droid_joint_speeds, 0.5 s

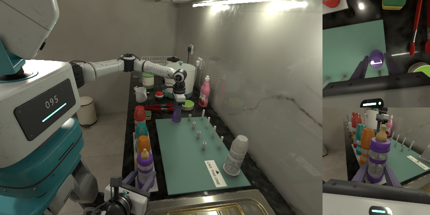R joints 57 49 -90 115 -77 11 -46, 403 36 57, 21 91 -36, 98 -22 0, 53. L joints 87 63 -94 76 -90 83 -152, 504 456 45, 0 0 -100, -25 97 0, 57. Torso joints 382. Base. Camera 498 -359 589, -9 86 -51, 99 12 3

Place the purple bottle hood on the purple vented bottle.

[0.00, 0.00, 0.00, 0.00, 0.00, 0.00, 0.00, 0.66, 0.15, -0.06, 0.11, 0.60, 0.02, 0.24, 0.65, 0.57, 0.000, 0.000, 0.000, 0.000]
